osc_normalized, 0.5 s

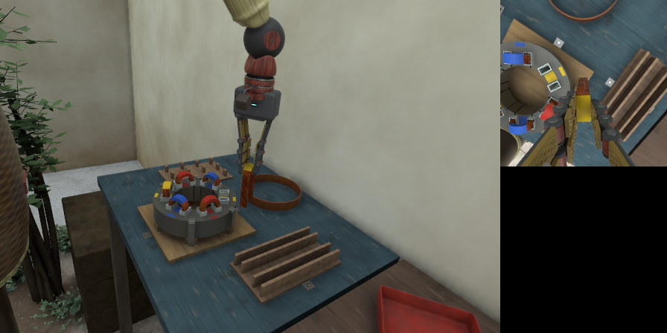R 640 -161 207, 0 -1 -100, 59 -81 1, 17. Base. Camera 245 -685 509, 55 72 -42, 82 -56 10

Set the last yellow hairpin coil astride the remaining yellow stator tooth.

[-0.110, 0.350, -0.002, -0.007, -0.001, 0.521, 0.88, 0.000, 0.000, 0.000]
